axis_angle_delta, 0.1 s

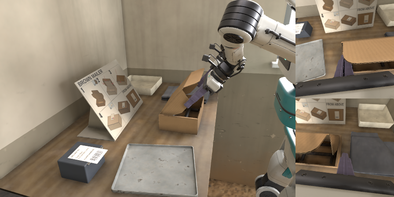R 479 -213 133, 62 7 -78, 0 -100 -9, 0. L 484 73 141, 65 2 -76, 7 -100 3, 2. Base. Camera 328 921 537, 34 -85 -39, -93 -36 -5

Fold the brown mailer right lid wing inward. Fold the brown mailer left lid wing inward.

right position: 4.3 0.2 2.1; rotation: 0.77 0.60 0.22 9.3
left position: -0.1 0.1 -0.1; rotation: 0.06 0.92 -0.38 0.4; gripper: 0.0
base: 0.0 0.0 0.0
